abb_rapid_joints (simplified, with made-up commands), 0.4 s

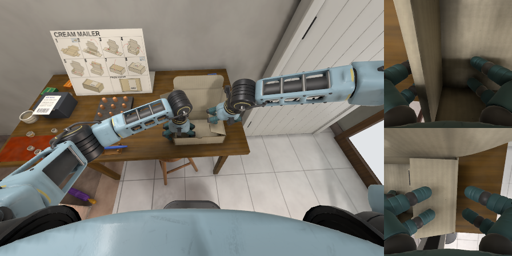R joints 105 39 -124 115 -108 54 -13, 474 -123 86, 31 9 -95, 8 -99 -6, 40, tips 19 -28 113, 19 29 113, -19 28 113, -19 -27 111. L joints 52 21 -72 93 -128 98 -22, 434 60 10, 2 9 -100, 5 -99 -9, 60, tips 18 38 120, 19 -38 120, -19 -38 120, -19 38 120. Torso joints 675. Base. Head 0 58. Camera 118 0 581, 53 0 -85, 0 -100 0
T_ROB_R: MoveAbsJ [105.3,39.4,-123.6,114.8,-108.0,54.4,-12.7], v10, fine, tool0;
T_ROB_R: g_MoveTo 40.5;
T_ROB_R: Set_thumb [18.5,-28.0,112.6];
T_ROB_R: Set_index [18.6,28.7,112.8];
T_ROB_R: Set_middle [-18.6,28.3,112.5];
T_ROB_R: Set_ring [-18.6,-26.7,111.4];
T_ROB_L: MoveAbsJ [52.0,20.7,-72.3,93.1,-128.0,97.9,-22.0], v10, fine, tool0;
T_ROB_L: g_MoveTo 59.7;
T_ROB_L: Set_thumb [18.2,37.7,120.1];
T_ROB_L: Set_index [18.6,-38.2,120.1];
T_ROB_L: Set_middle [-18.6,-38.3,119.7];
T_ROB_L: Set_ring [-18.6,38.0,120.0];
Set_torso [675.2];
Set_base [0.0,0.0,0.0];
Set_head [0.0,58.0];

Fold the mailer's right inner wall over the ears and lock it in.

T_ROB_R: MoveAbsJ [100.4,33.0,-125.2,110.7,-114.1,56.3,-5.3], v80, fine, tool0;
T_ROB_R: Set_thumb [18.6,-28.4,113.0];
T_ROB_R: Set_index [18.6,28.7,112.9];
T_ROB_R: Set_middle [-18.6,27.7,111.9];
T_ROB_R: Set_ring [-18.6,-30.4,113.4];
T_ROB_L: MoveAbsJ [51.9,19.6,-74.0,91.4,-129.9,97.9,-21.3], v20, fine, tool0;
T_ROB_L: g_MoveTo 58.8;
T_ROB_L: Set_thumb [17.9,37.5,120.1];
T_ROB_L: Set_index [18.6,-37.9,120.0];
T_ROB_L: Set_middle [-18.6,-38.6,119.7];
T_ROB_L: Set_ring [-18.6,54.2,124.0];
Set_torso [674.3];
Set_base [0.0,0.1,0.0];
Set_head [-0.1,57.9];
